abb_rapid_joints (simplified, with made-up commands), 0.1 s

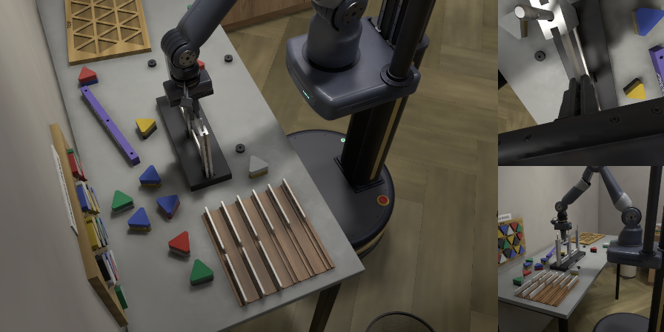R joints -8 41 91 1 50 98, 492 66 187, -4 0 -100, 100 -1 -4, 4. Torso joints 587. Base. Camera 676 913 1167, -21 -53 -82, -93 38 -1
MoveAbsJ [-8.3,40.7,91.4,0.7,49.9,98.4], v10, fine, tool0;
g_MoveTo 3.7;
Set_torso [587.4];
Set_base [0.0,0.0,0.0];

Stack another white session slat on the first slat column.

MoveAbsJ [-8.3,47.6,90.5,0.8,45.7,98.3], v300, fine, tool0;
g_MoveTo 0.0;
